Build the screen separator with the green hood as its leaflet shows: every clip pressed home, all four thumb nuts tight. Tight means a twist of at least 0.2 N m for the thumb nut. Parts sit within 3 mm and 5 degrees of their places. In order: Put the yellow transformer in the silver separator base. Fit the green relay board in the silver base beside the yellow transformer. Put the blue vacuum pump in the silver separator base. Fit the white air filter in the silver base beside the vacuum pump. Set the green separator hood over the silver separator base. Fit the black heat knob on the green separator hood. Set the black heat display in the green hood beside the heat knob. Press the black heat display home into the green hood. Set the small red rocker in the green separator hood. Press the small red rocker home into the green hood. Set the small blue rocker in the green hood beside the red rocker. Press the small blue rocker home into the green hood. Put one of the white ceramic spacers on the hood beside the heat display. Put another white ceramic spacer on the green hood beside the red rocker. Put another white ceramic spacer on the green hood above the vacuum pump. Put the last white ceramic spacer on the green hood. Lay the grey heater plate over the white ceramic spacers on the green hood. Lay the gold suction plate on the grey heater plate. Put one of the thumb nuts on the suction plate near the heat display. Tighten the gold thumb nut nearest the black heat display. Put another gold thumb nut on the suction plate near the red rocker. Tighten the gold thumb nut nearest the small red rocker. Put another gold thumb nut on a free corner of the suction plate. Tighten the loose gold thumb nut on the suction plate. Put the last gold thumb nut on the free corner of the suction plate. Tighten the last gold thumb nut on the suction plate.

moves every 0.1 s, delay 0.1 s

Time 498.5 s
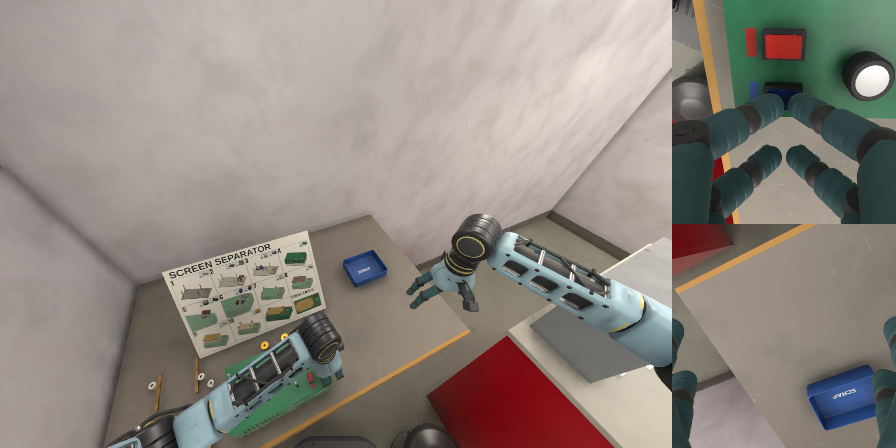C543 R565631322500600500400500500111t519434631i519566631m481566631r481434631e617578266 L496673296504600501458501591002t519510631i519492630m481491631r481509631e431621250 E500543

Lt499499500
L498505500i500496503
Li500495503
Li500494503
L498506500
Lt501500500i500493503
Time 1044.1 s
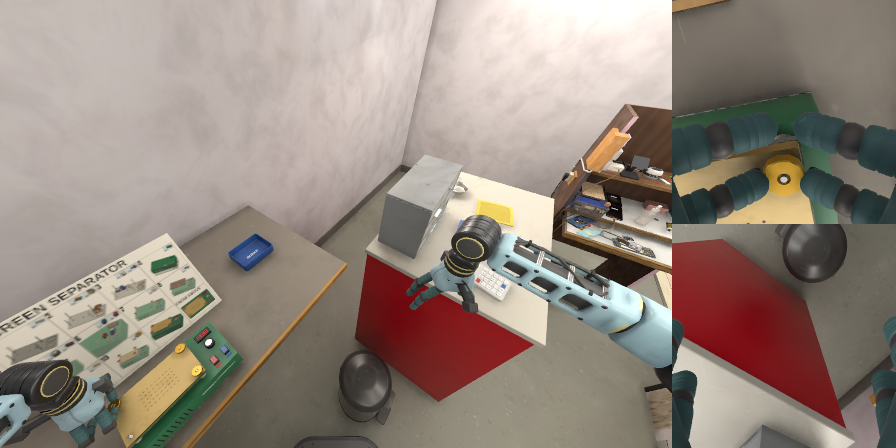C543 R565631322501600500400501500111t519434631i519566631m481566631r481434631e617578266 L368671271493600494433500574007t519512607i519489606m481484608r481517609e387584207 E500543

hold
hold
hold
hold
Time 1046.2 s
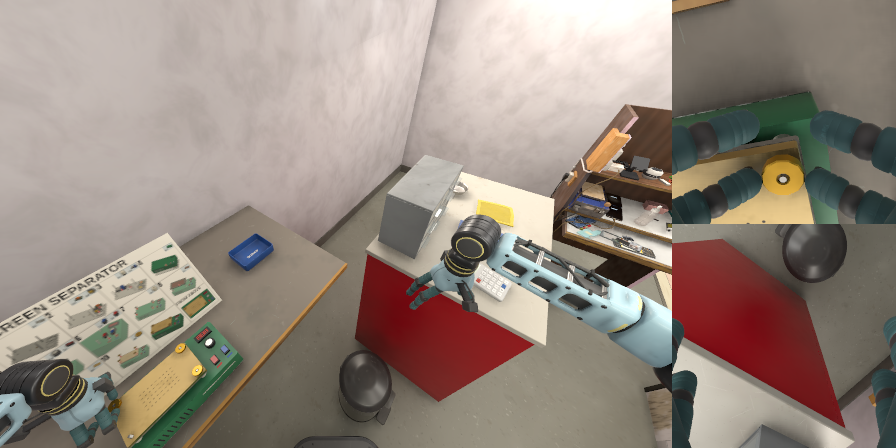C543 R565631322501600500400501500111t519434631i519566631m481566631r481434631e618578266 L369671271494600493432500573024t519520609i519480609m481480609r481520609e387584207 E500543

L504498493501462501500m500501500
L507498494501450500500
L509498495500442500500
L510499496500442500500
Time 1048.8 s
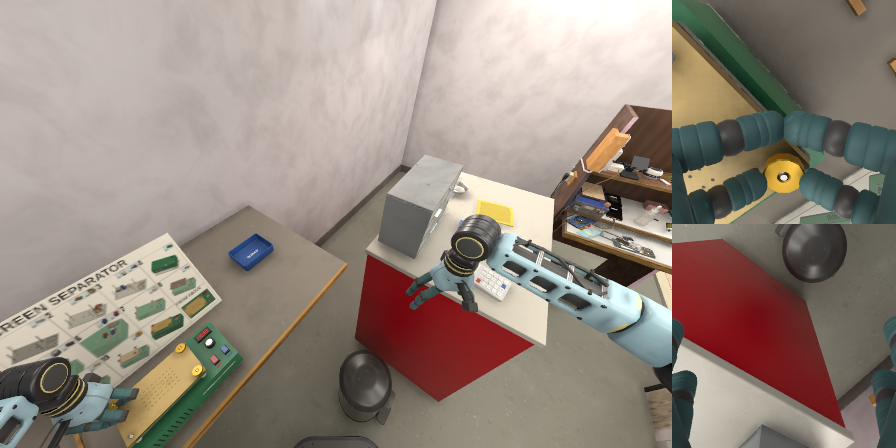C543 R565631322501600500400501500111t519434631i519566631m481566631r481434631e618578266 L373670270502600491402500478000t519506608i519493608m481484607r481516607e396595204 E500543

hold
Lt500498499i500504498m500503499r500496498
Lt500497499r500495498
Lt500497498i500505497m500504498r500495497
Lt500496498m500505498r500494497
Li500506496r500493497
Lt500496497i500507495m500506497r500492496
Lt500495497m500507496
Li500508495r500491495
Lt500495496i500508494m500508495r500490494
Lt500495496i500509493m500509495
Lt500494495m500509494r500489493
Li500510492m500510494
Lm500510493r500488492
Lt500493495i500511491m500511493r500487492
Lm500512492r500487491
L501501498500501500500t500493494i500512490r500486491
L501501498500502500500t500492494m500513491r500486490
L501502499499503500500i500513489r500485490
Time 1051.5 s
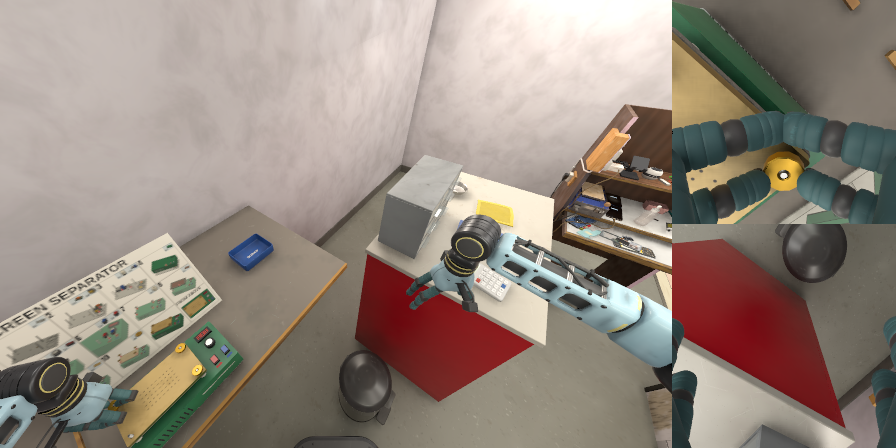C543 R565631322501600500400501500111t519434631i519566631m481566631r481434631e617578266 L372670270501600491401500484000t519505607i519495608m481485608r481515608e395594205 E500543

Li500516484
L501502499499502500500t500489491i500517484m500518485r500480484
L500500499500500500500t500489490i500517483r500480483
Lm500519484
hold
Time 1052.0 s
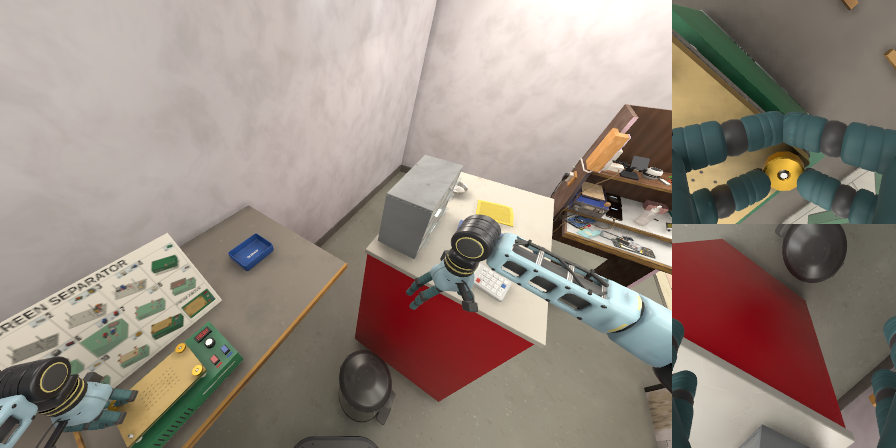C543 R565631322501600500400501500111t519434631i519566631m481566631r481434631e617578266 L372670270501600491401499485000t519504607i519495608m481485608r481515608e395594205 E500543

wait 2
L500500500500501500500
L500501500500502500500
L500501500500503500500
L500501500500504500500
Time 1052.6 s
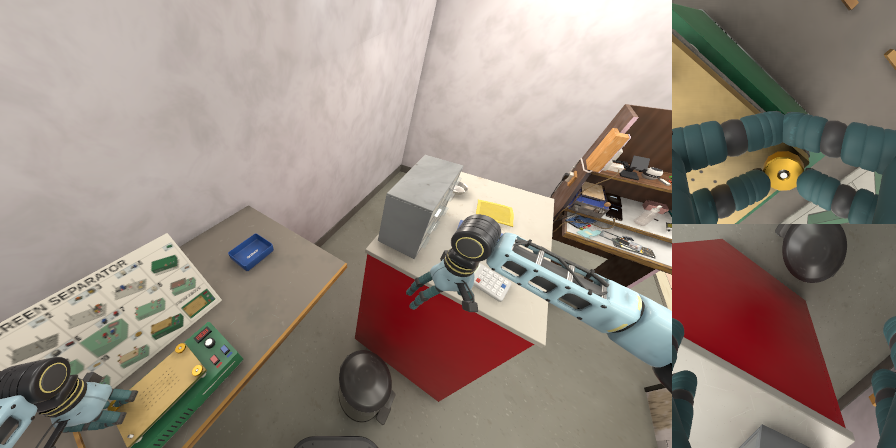C543 R565631322501600500400501500111t519434631i519566631m481566631r481434631e617578266 L372670270501600491401499485000t519504607i519495608m481485608r481515608e395594204 E500543

hold
hold
L500501500
hold
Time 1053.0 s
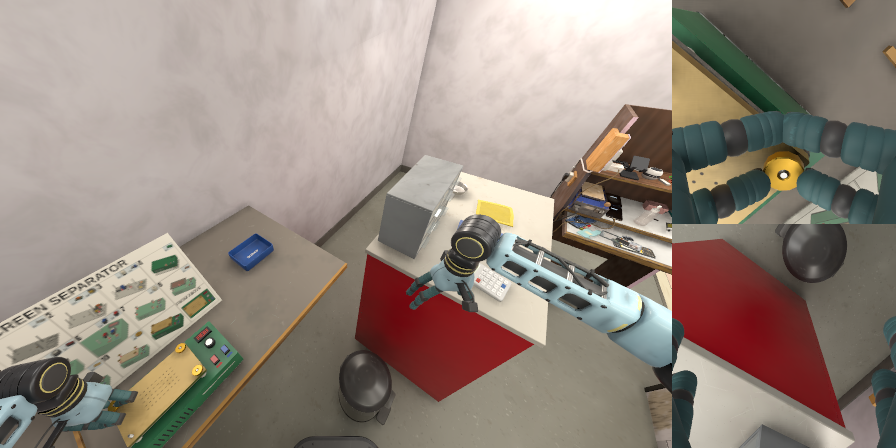C543 R565631322501600500400501500111t519434631i519566631m481566631r481434631e617578266 L372670270500600491401499488000t519504607i519495608m481485608r481515608e394593205 E500543

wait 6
L500501500500502500500
hold
L499501500500503500500
L499501500500503500500
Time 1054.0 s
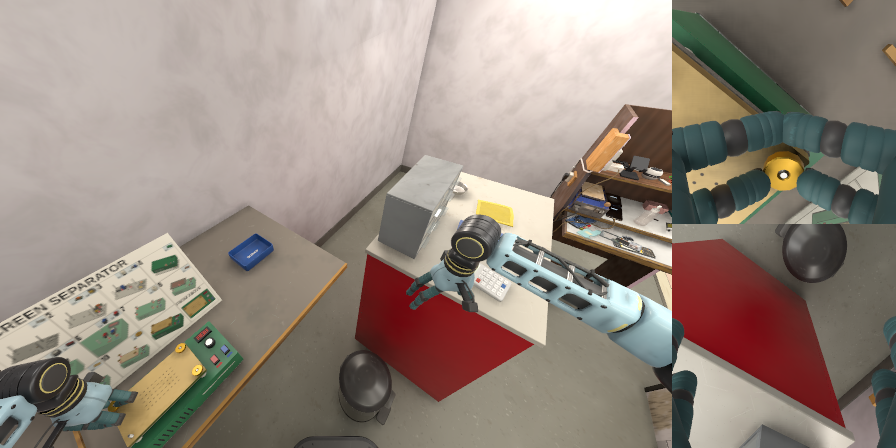C543 R565631322501600500400501500111t519434631i519566631m481566631r481434631e617578266 L372670270500600491401499490000t519504607i519495608m481485608r481515608e394593205 E500543

hold
hold
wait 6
L500501500500502500500
hold
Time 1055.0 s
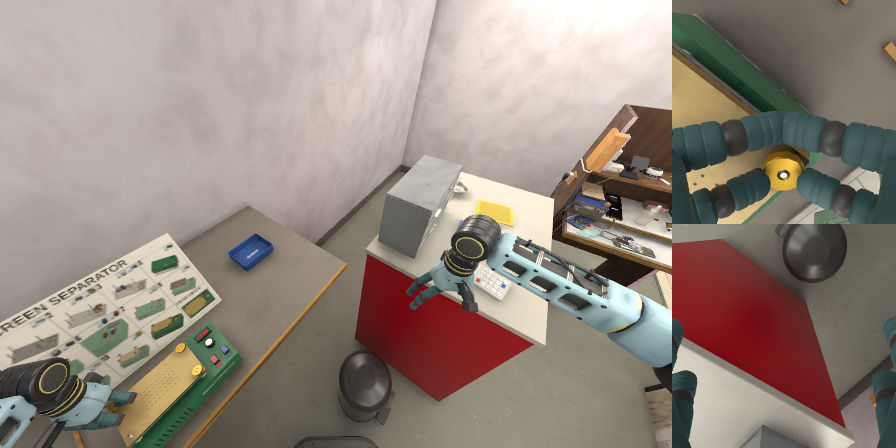C543 R565631322500600500400500500111t519434631i519566631m481566631r481434631e617578266 L372670270500600491400499491000t519504607i519495608m481485608r481515608e394593204 E500543

L499501500499503500500
L499501500499503500500
hold
hold
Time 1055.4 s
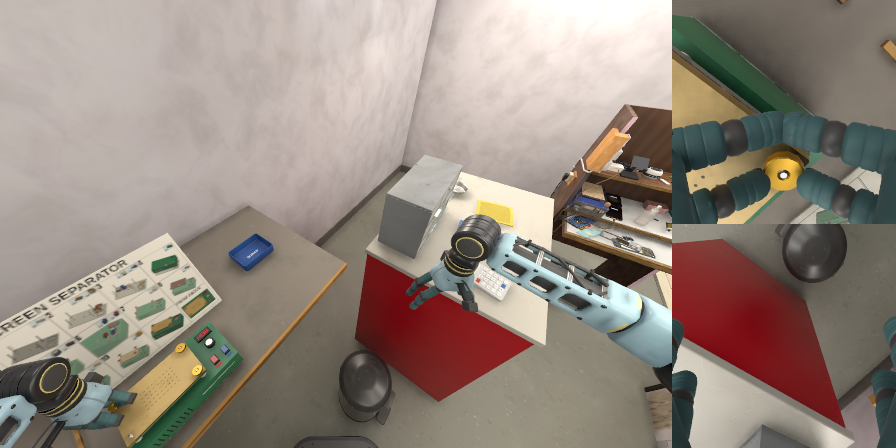C543 R565631322500600500400500500111t519434631i519566631m481566631r481434631e617578266 L372670270500600491400499494000t519504607i519495608m481485608r481515608e394593205 E500543

hold
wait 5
L500502500500502500500
hold
L499502500500503500500
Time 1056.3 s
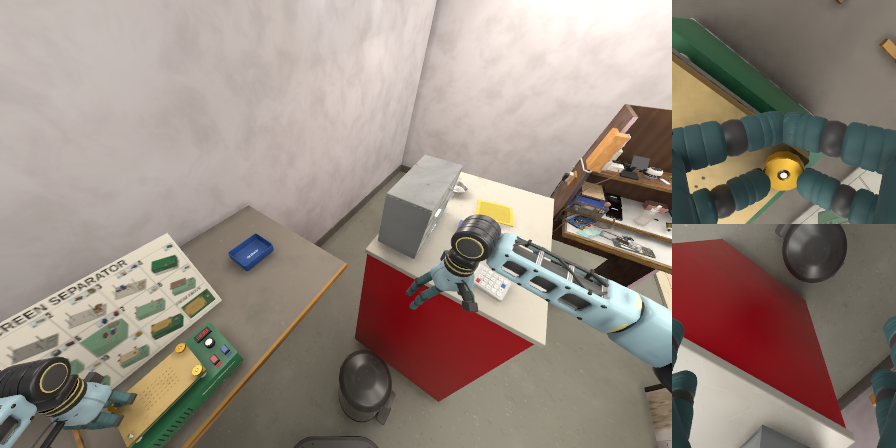C543 R565631322500600500400500500111t519434631i519566631m481566631r481434631e617578266 L372670270500600491400499495000t519504607i519495608m481485608r481515608e393593205 E500543

L499502500500503500500
hold
hold
hold
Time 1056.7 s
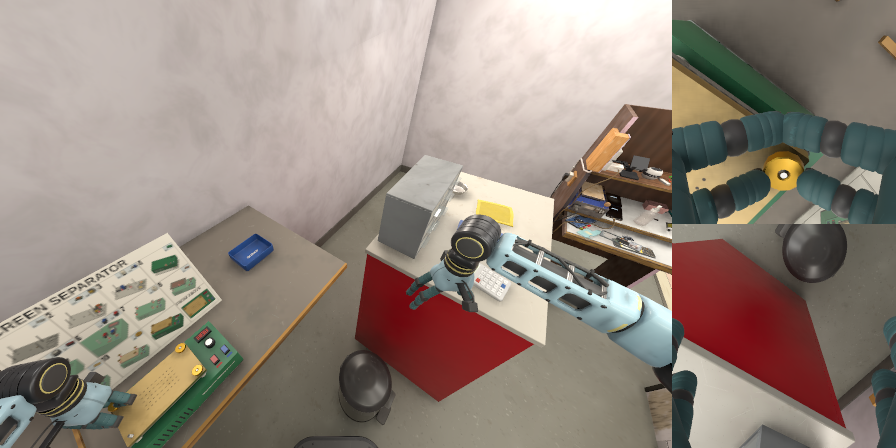C543 R565631322500600500400500500111t519434631i519566631m481566631r481434631e617578267 L371670270499600491400499497000t519504607i519495608m481485608r481515608e393592205 E500543

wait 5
L500501499499502500500
hold
L500501499500503500500
L500501500500503499500
hold
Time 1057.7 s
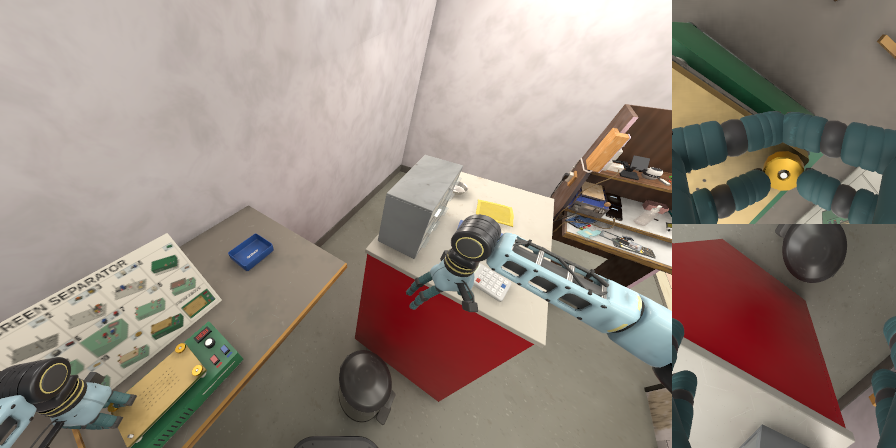C543 R565631322501600500400501500111t519434631i519566631m481566631r481434631e617578266 L372670270499600491400499498000t519504607i519495608m481485608r481515608e393592204 E500543

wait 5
L500501499500501500500
hold
hold
L500501500499502500500
L500501500499503500500
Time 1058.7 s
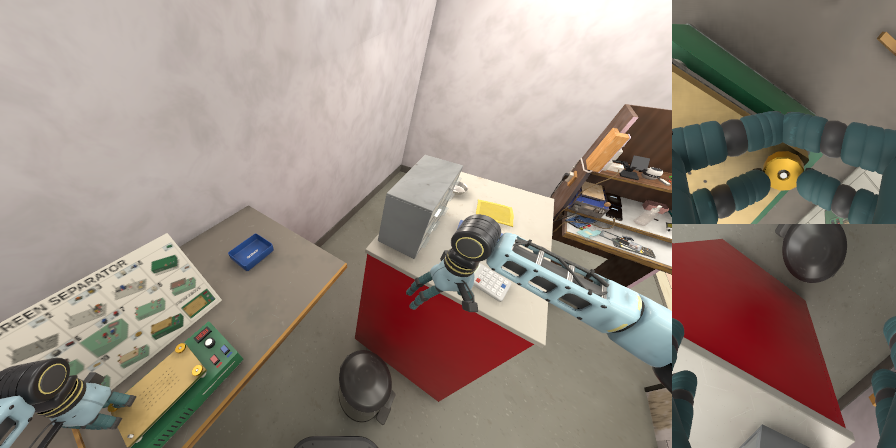C543 R565631322501600500400501500111t519434631i519566631m481566631r481434631e617578266 L371670270500600491400500500000t519504607i519495608m481485608r481515608e393592204 E500543

L499501500500504500500
L499501500500504500500
L499501500500504500500
L499501500500504500500
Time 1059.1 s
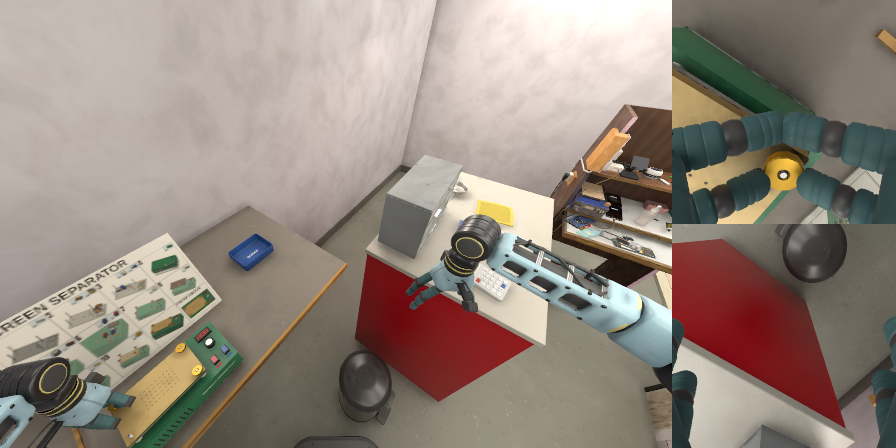C543 R565631322501600500400501500111t519434631i519566631m481566631r481434631e617578266 L371670270499600491400500504000t519504607i519495608m481485608r481515608e393592205 E500543

L499501500500504500500
L499501500500504500500
L499501500500505500500
hold
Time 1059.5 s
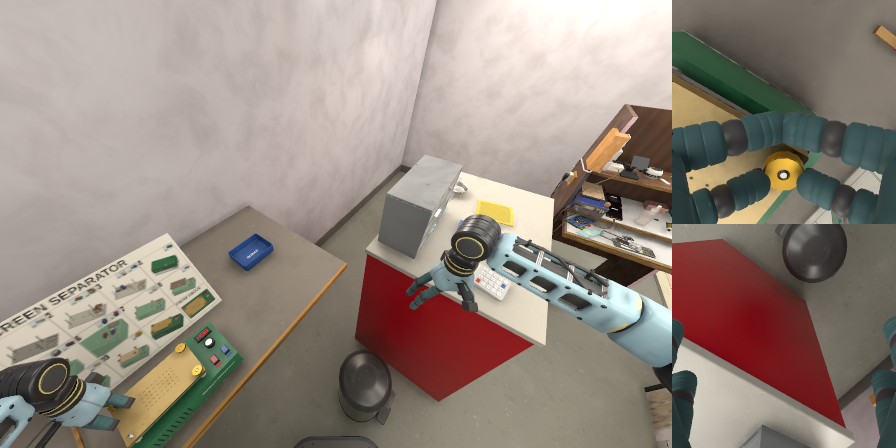C543 R565631322500600500400500500111t519434631i519566631m481566631r481434631e617578266 L371670270499600491400500507000t519504607i519495608m481485608r481515608e392591205 E500543

L499501500500504500500
L499501500500504500500
L499501500500505500500
L499501500499505500500
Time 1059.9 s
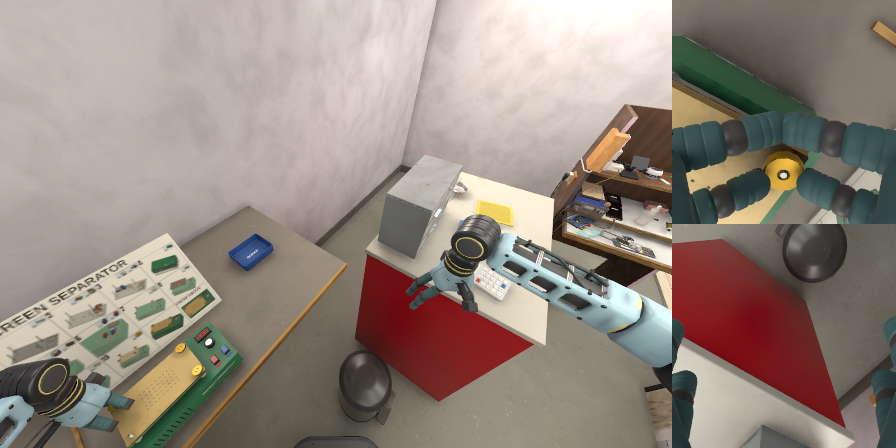C543 R565631322501600500400501500111t519434631i519566631m481566631r481434631e617578266 L371670270499600491401500511000t519504607i519495608m481485608r481515608e392591205 E500543

L499501500499505500500
hold
L499501500500504500500
L500501500500504500500
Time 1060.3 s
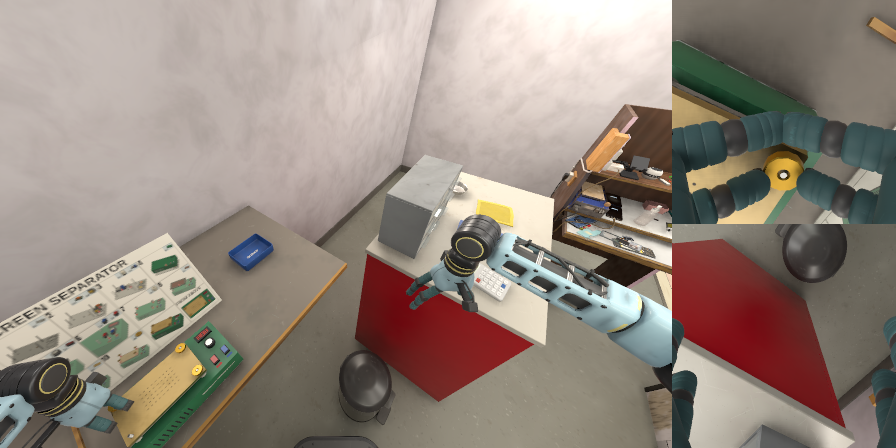C543 R565631322501600500400501500111t519434631i519566631m481566631r481434631e617578266 L371670270498600491401500515000t519504607i519495608m481485608r481515608e391590205 E500543

L500501500500505500500
L500501500500505500500
L500501500500505500500
L499501500500504500500
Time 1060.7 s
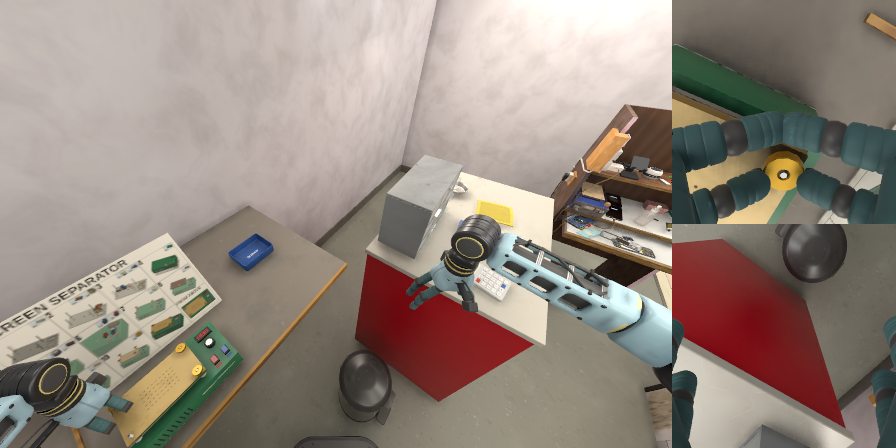C543 R565631322501600500400501500111t519434631i519566631m481566631r481434631e617578266 L371670270498600491402500519000t519504607i519495608m481485608r481515608e391590205 E500543

L499501500500504500500
L499501500500504500500
hold
L499501500499503500500
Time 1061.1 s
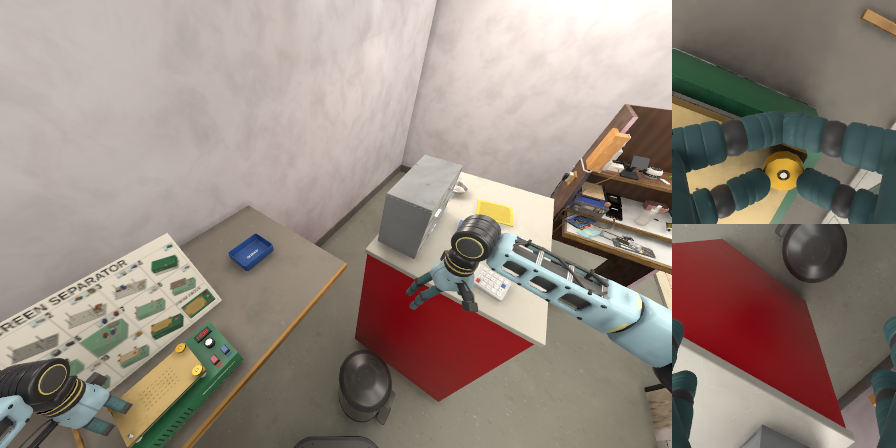C543 R565631322500600500400500500111t519434631i519566631m481566631r481434631e617578266 L370670270498600492403500523000t519504607i519495608m481485608r481515608e391589205 E500543

hold
L499501500500503500500
hold
hold
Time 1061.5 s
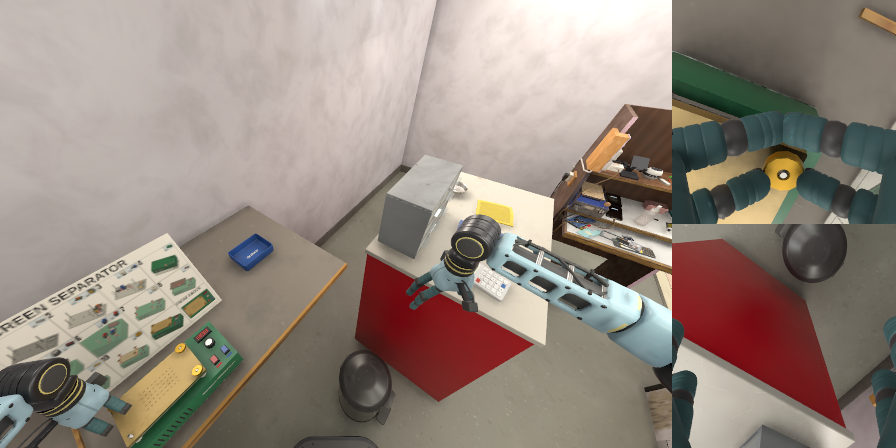C543 R565631322500600500400500500111t519434631i519566631m481566631r481434631e617578266 L370670270498600491403500524000t519504607i519495608m481485608r481515608e391589205 E500543

L499501500500503500500
L499501500500504500500
L499501500500504500500
L499501499499504500500
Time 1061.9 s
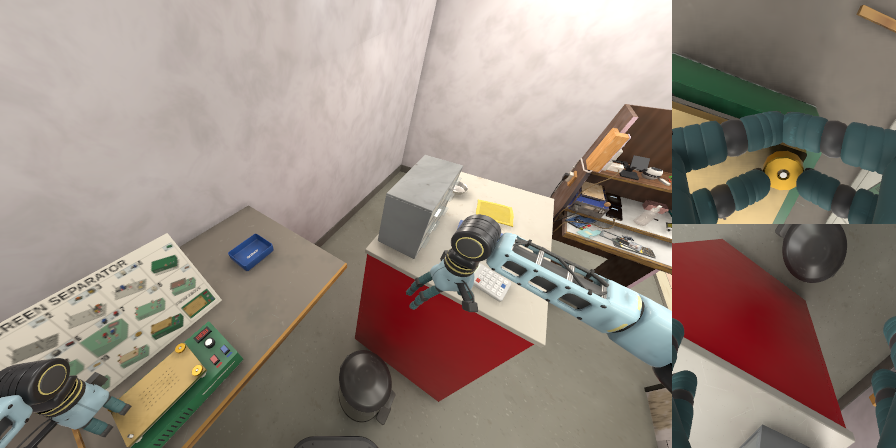C543 R565631322500600500400500500111t519434631i519566631m481566631r481434631e617578266 L370670270497600492404500527000t519504607i519495608m481485608r481515608e391589205 E500543

L499501499499504500500
L499501499500505500500
L499501499500505500500
L499501499500505500500
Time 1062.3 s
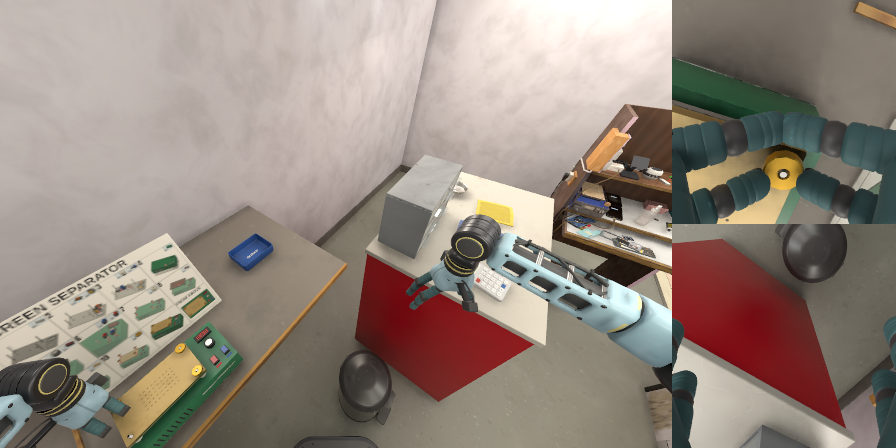C543 R565631322500600500400500500111t519434631i519566631m481566631r481434631e617578266 L370670270497600492405500531000t519504607i519495608m481485608r481515608e390588205 E500543

L499501499500504500500
L499501499500504500500
hold
hold
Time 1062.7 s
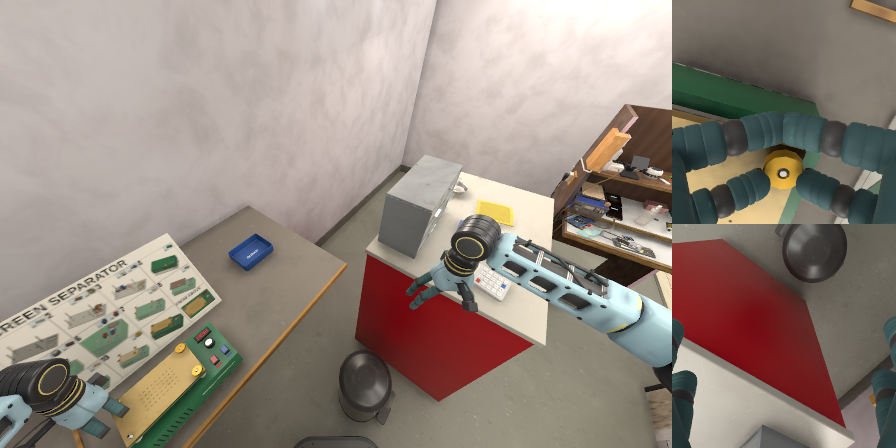C543 R565631322500600500400500500111t519434631i519566631m481566631r481434631e617578266 L370670270497600492406500534000t519504607i519495608m481485608r481515608e390588205 E500543

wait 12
Lt500492493i500513487m500516488r500483487
Lt500502498i500502495m500509495r500491494
Lt500510502i500491501m500501501r500499500
Lt500511502i500489502m500499501r500502501
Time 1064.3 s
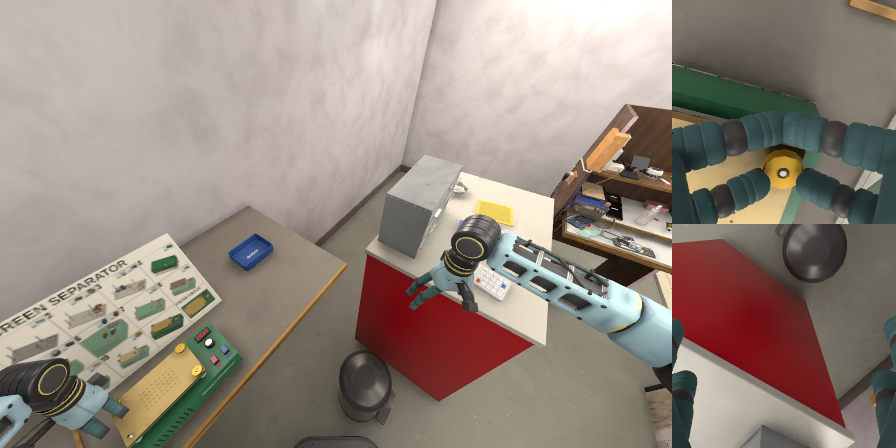C543 R565631322500600500400500500111t519434631i519566631m481566631r481434631e617578266 L370670270497600492407500535000t519505607i519495607m481485608r481515608e390588205 E500543

hold
Lm500499502
hold
hold
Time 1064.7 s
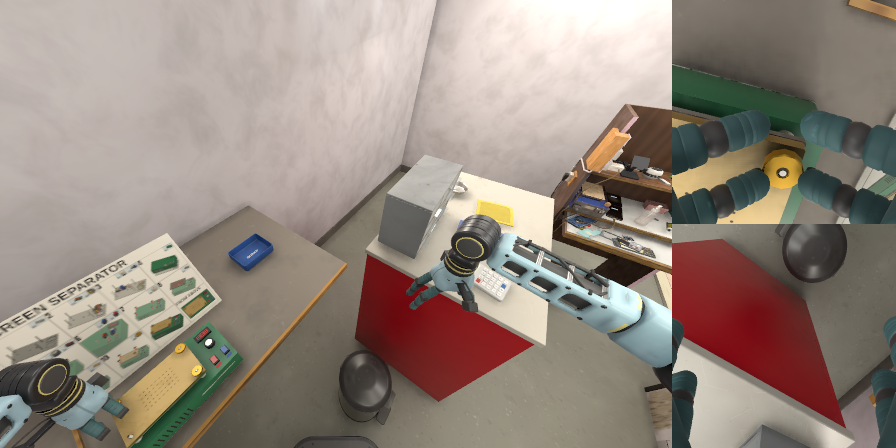C543 R565631322501600500400501500111t519434631i519566631m481566631r481434631e617578266 L370670270497600492407500536015t519516609i519485609m481484608r481516609e390588205 E500543

L500501498499496500500
L500501497499491500500
L501501496500488500500m500498503
L501501496500486500500
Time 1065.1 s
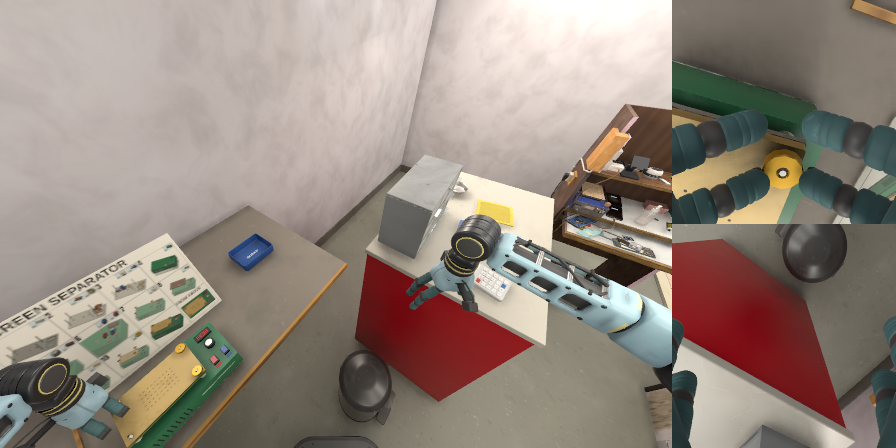C543 R565631322500600500400500500111t519434631i519566631m481566631r481434631e617578266 L370670270497600491404500529016t519516609i519484609m481484608r481516609e390588205 E500543

L501501497500489500500
hold
hold
hold
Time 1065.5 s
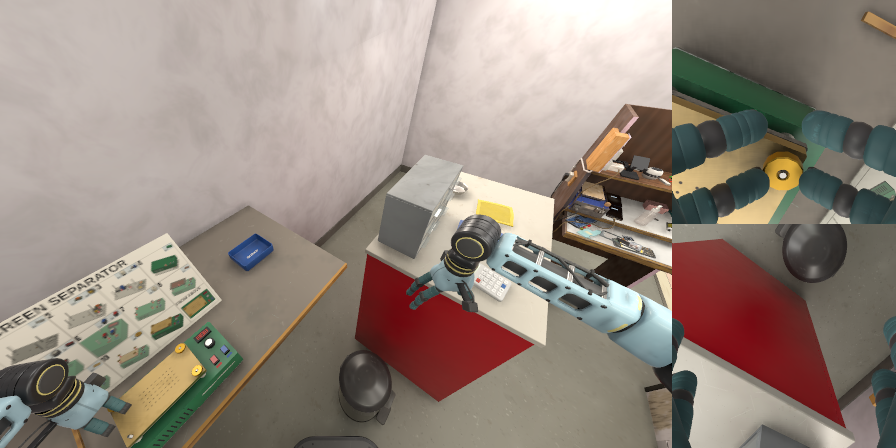C543 R565631322501600500400501500111t519434631i519566631m481566631r481434631e617578266 L370670270498600491402500520016t519516609i519484609m481484609r481516609e391589205 E500543

Lm500498503
hold
Lt500495500i500505500m500504501r500495500
L499502498m500505500
Lt500495500i500505500r500495500
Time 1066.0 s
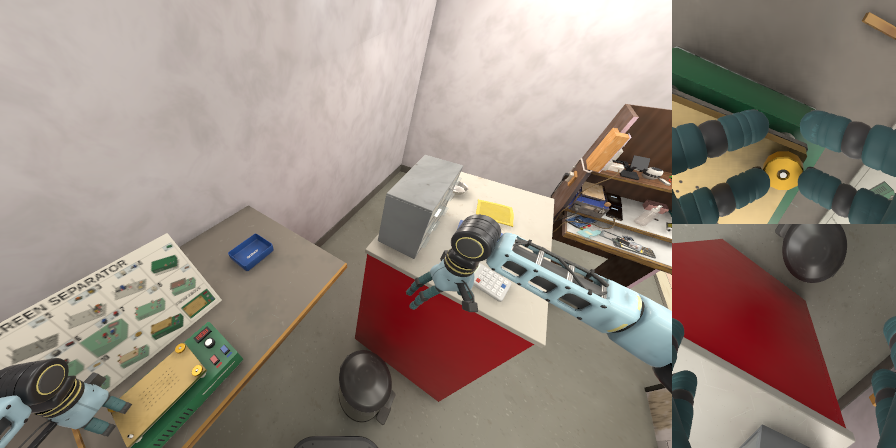C543 R565631322500600500400500500111t519434631i519566631m481566631r481434631e617578266 L370670270498600491402500520012t519514609i519486609m481485609r481515609e391589205 E500543

Lt500495500i500505500m500500499r500500499
Lt500495500i500505500m500500499r500500499
Lt500495500i500505500
Lt500497500i500503500
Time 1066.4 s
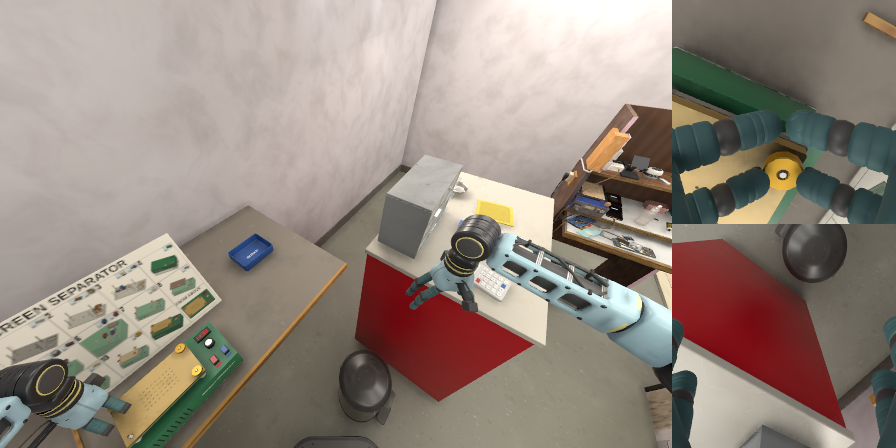C543 R565631322500600500400500500111t519434631i519566631m481566631r481434631e617578266 L370670269498600491402500520000t519508609i519492609m481484609r481515609e391589204 E500543

Lt500499498i500503497m500505498r500495498
Lt500495494i500510491m500512493r500488493
Lt500490490i500516484m500519486r500482486
Lt500489490i500517483m500521482r500480482
Lt500490491i500515485
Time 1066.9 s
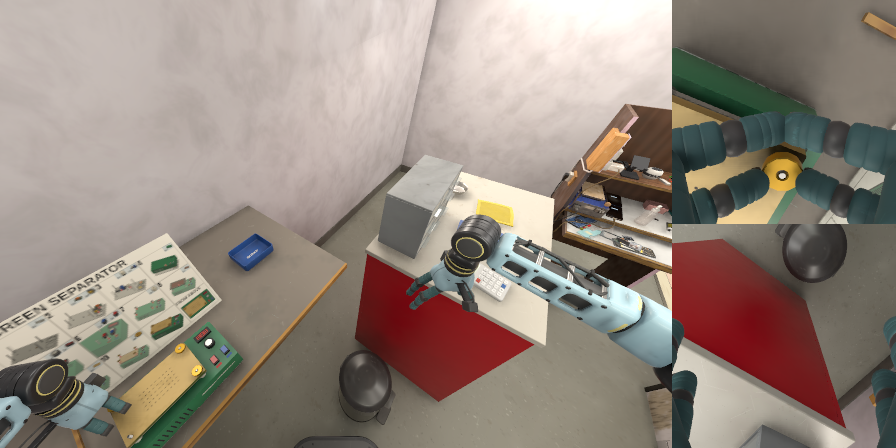C543 R565631322500600500400500500111t519434631i519566631m481566631r481434631e617578266 L370670269498600491402500520000t519505606i519496606m481484608r481514608e391589204 E500543

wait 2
L500502498500501500500
L500502499500502500500t500491492
L499502499500503500500
L499502499499503500500
L499502499499503500500
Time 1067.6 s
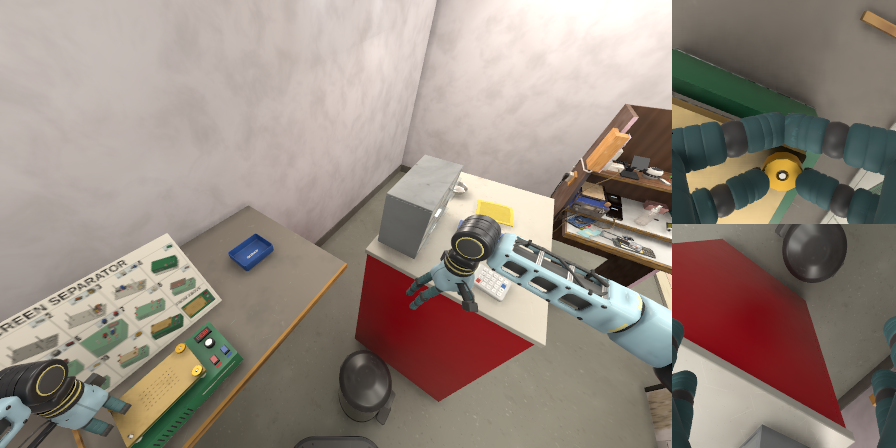C543 R565631322501600500400501500111t519434631i519566631m481566631r481434631e617578266 L370670270498600492402500522000t519505606i519496606m481484608r481514608e391589204 E500543

hold
hold
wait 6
L500502499500502500500
hold
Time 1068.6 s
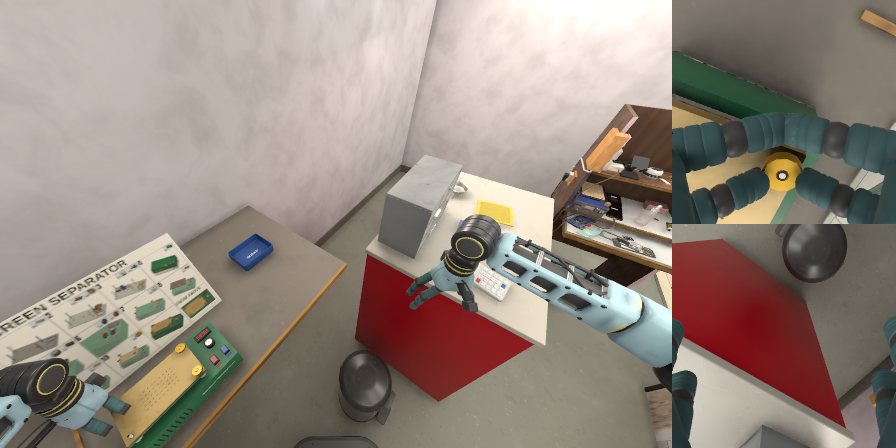C543 R565631322500600500400500500111t519434631i519566631m481566631r481434631e617578266 L370670270498600491403500524000t519505606i519496606m481484608r481514608e391589205 E500543

L499501499500503500500
L499501499500503500500
hold
hold
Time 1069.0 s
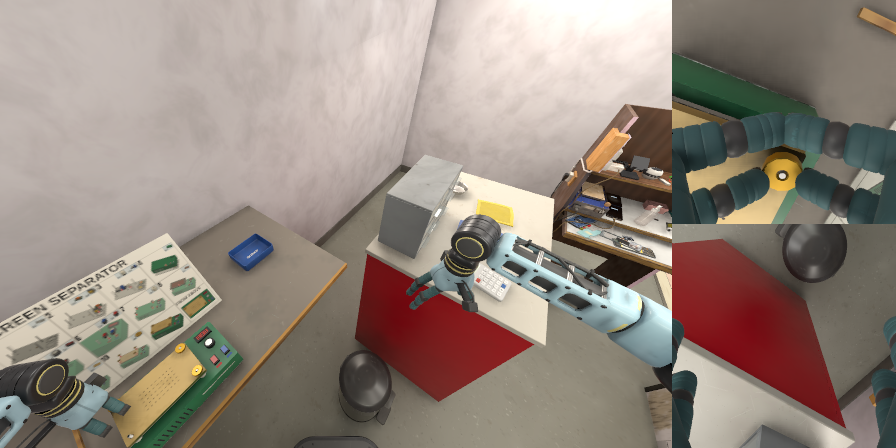C543 R565631322500600500400500500111t519434631i519566631m481566631r481434631e617578266 L370670270498600492403500526000t519505606i519496606m481484608r481514608e391589205 E500543

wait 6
L500500499500500500500
hold
hold
hold
L500500499500500500500
hold
hold
hold
hold
Lt500493494i500512488m500519485r500482485
Lt500503499i500500496m500509493r500492493
Lt500515503i500485502m500496500r500505500
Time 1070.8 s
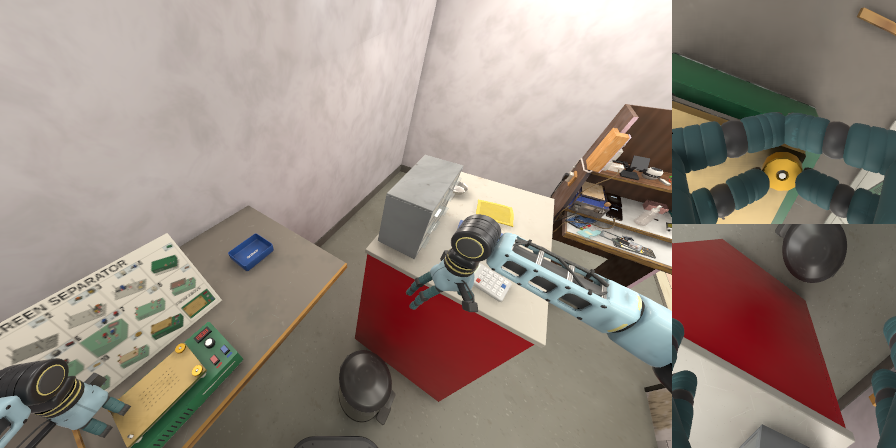C543 R565631322501600500400501500111t519434631i519566631m481566631r481434631e617578266 L370670270498600492403500525000t519506606i519495606m481484608r481514608e391589205 E500543

Lt500519503i500480503m500491501r500511501
Li500482504m500489501r500512501
Lt500508501m500492501r500508501
Lm500497501r500503501
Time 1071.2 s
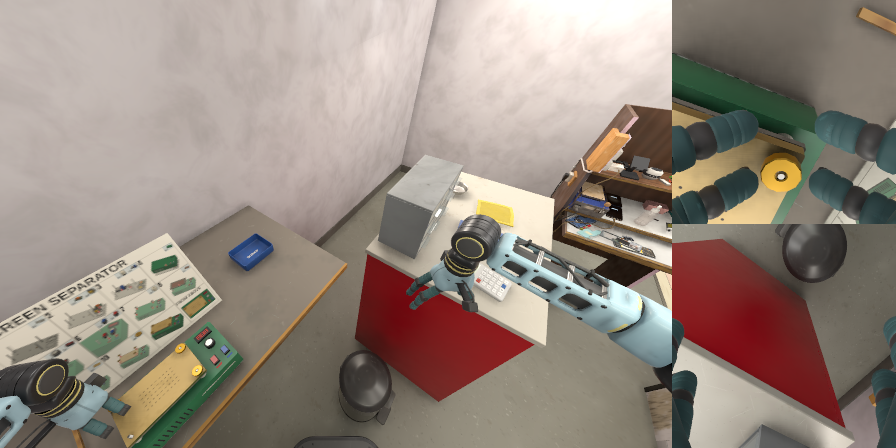C543 R565631322501600500400501500111t519434631i519566631m481566631r481434631e618578266 L370670269498600491403500525031t519524609i519477609m481475609r481524609e391589204 E500543

L501499499
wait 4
L501496499500501500500
L501491498499501500500
L501485498499496500500
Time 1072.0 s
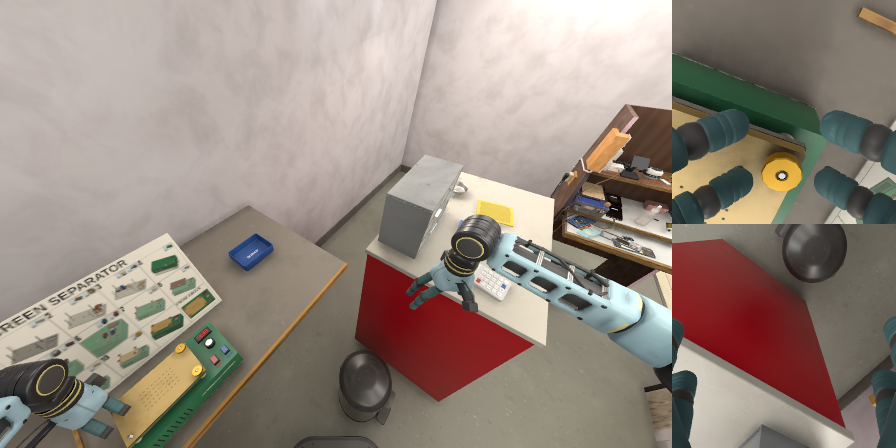C543 R565631322501600500400501500111t519434631i519566631m481566631r481434631e618578266 L370670270498600491403500526033t519525609i519475609m481475610r481525610e391588204 E500543

L501482498499491500500
L502486498500491500500
hold
hold
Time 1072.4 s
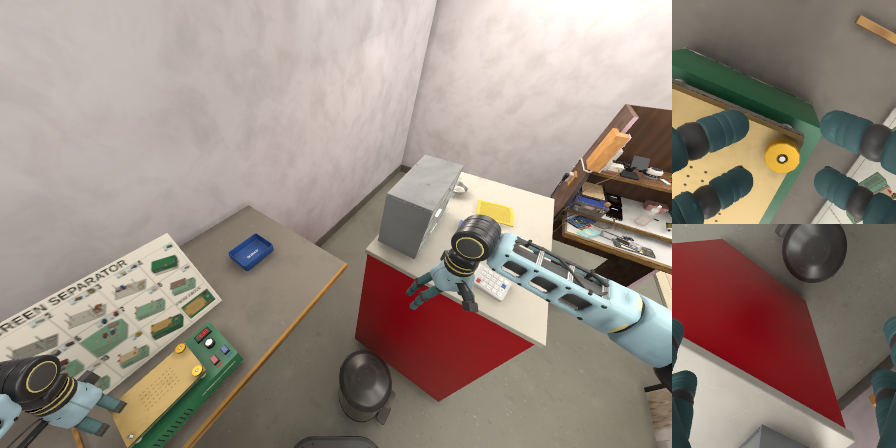C543 R565631322501600500400501500111t519434631i519566631m481566631r481434631e618578266 L371665269498600491402500519033t519525609i519475609m481475610r481525610e391588203 E500543

L500499499
hold
hold
L503496499500489500500
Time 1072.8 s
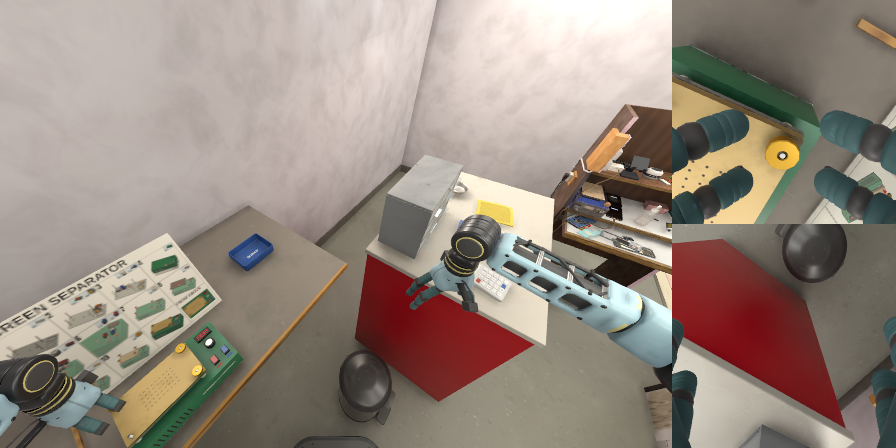C543 R565631322501600500400501500111t519434631i519566631m481566631r481434631e618578266 L371664269498600491402500517033t519525609i519475609m481475610r481525610e391588203 E500543

L505493498500477500500
L509491497501460500500
L511492495501447501500
L512494493501438501500
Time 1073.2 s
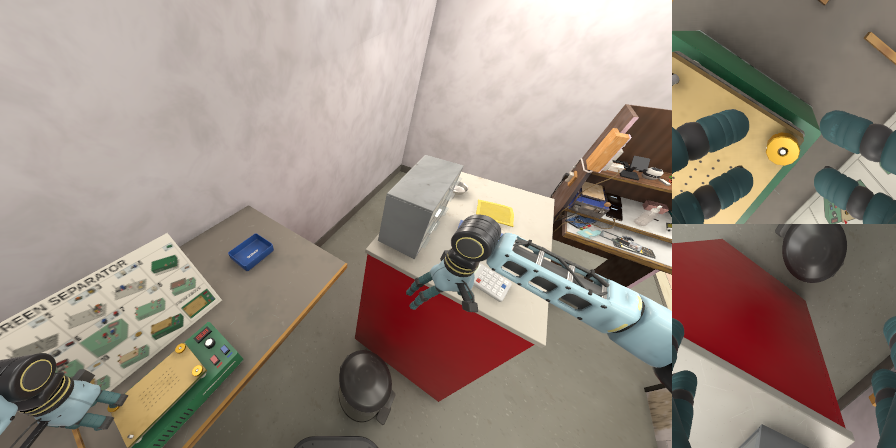C543 R565631322501600500400501500111t519434631i519566631m481566631r481434631e618578266 L372663269500600491400500497033t519525609i519475609m481475610r481525610e393590202 E500543

L511495492501434501500
L508496491501433501500
L506497490501432501500
L503498487501432501500
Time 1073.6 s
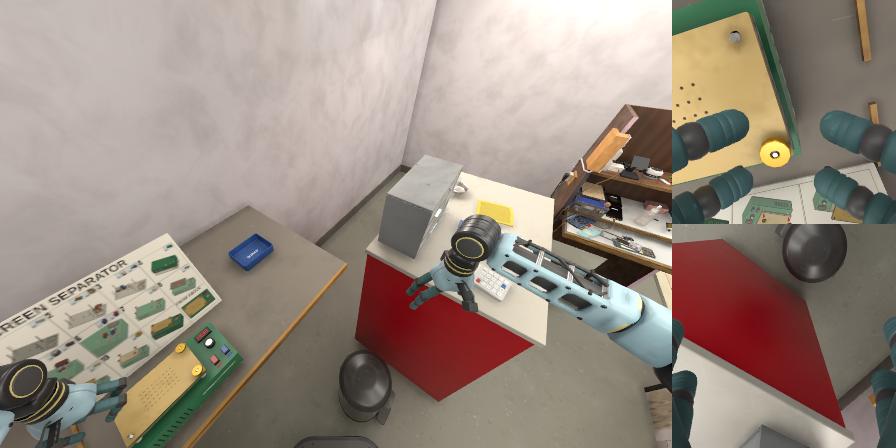C543 R565631322501600500400501500111t519434631i519566631m481566631r481434631e617578266 L375661267505600495433499425033t519525609i519475609m481475610r481525610e404599199 E500543

L500499485501432502500
L497500481500432502500e538524499
L495501478500433502500
L492502474500433501500
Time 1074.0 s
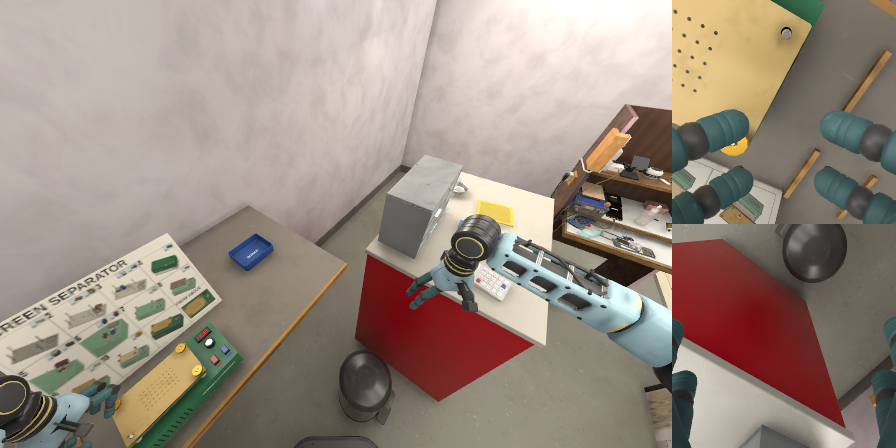C543 R565631322501600500400501500111t519434631i519566631m481566631r481434631e617578266 L375660263505600500494500400033t519525609i519475609m481475610r481525610e413604198 E500543

L489503472499434501500
L488503472499443501500
L488504474499455501500
L488506470499472501500
